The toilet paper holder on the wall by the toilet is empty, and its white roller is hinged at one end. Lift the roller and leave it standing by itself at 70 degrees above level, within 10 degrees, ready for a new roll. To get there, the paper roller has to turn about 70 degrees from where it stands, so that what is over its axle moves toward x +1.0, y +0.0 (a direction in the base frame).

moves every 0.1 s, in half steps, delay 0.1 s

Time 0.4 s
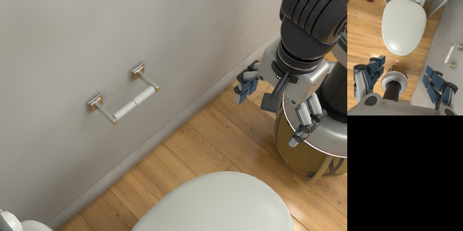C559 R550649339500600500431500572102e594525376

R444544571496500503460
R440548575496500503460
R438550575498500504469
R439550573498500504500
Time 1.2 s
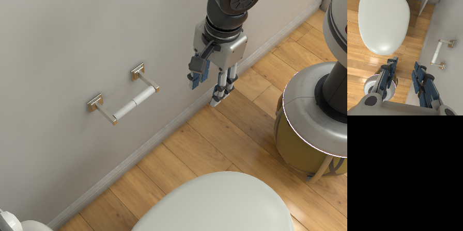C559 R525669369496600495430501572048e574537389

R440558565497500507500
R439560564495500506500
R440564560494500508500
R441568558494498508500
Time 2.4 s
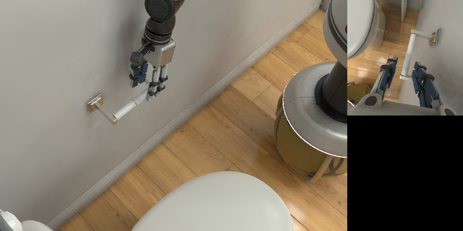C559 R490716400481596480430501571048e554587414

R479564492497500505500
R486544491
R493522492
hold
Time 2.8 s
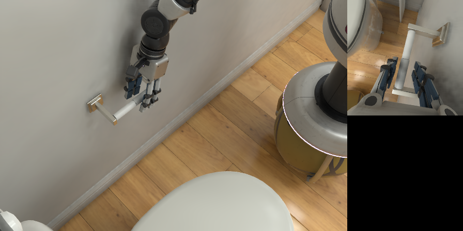C559 R486728399478595479430500571048e556606415

hold
hold
R499500497500500500469
R503500495500502500500
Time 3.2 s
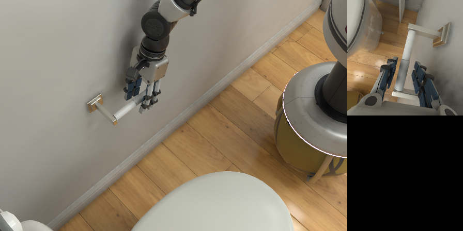C559 R486728399478595479430500571048e557608415

R508500493500504500500
hold
hold
hold
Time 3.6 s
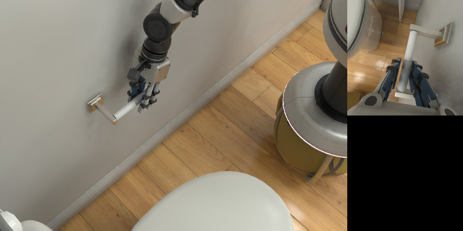C559 R487729398477595479431500572025e556606414

hold
hold
R500498500500500500496
R500494500
R499488497
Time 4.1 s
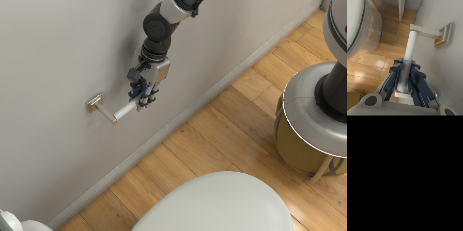C559 R487728398478595479431500572020e556606414

R497474496
R496464494
R491460491
R490464489
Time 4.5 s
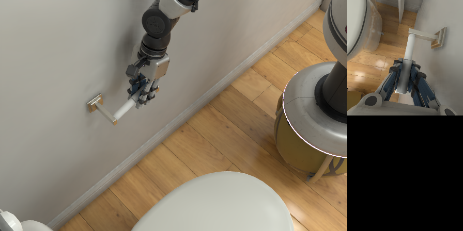C559 R486724397478595479431499572020e555602413

R487464485
R484466483
R481470480
R479472479
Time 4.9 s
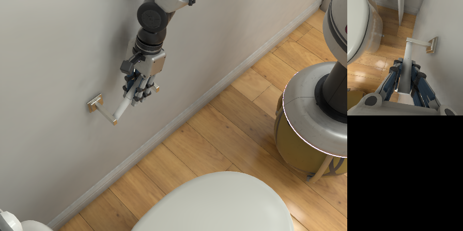C559 R484717395478595479431500572020e555596412

R477476478
R477480478
R482486482
R486492487
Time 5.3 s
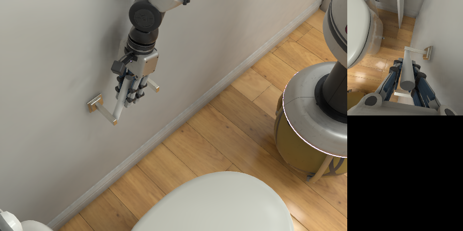C559 R480712391478595479431500572020e555596410

hold
hold
hold
R498496499500500500540
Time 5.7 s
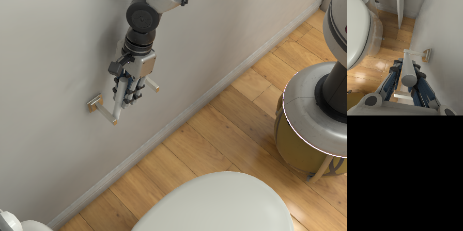C559 R479712390478595479431500572020e555597409

R500492500500500500540
R503482504499500502540
R508474506500500500540
R514452509500500500540
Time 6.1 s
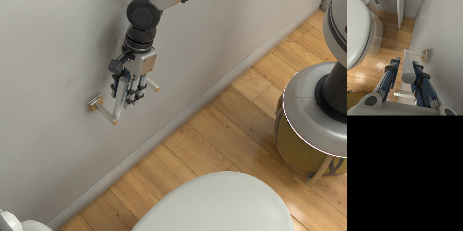C559 R479709390477595479431500572039e555595409

R523432513501500498537
R532414513502500496500
R538406509503500495500
R538414505504500495500
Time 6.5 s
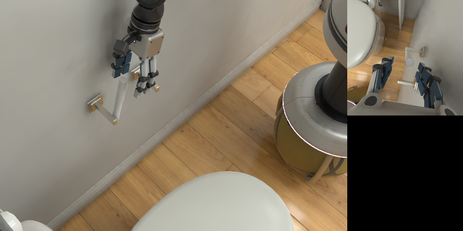C559 R484694392478595480431500572074e555577410

R535428501504500495500
R528450498503500495500
R520466496
R510486498
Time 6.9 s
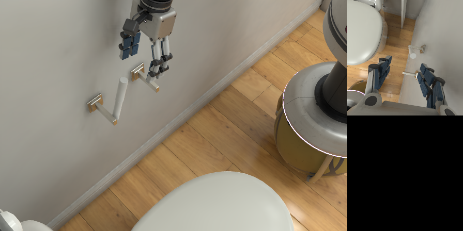C559 R491680392480596482431500573080e558559410

R503496499
hold
R500500500
hold
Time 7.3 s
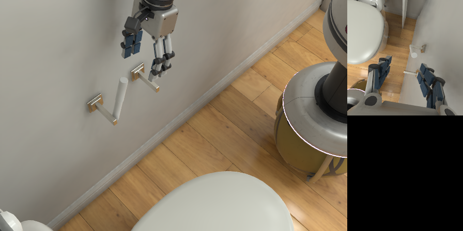C559 R491679392481596482431500572080e559557409

hold
hold
hold
hold
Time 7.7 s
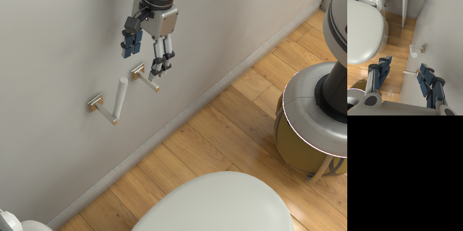C559 R491679392481596482431500573080e559557409

done
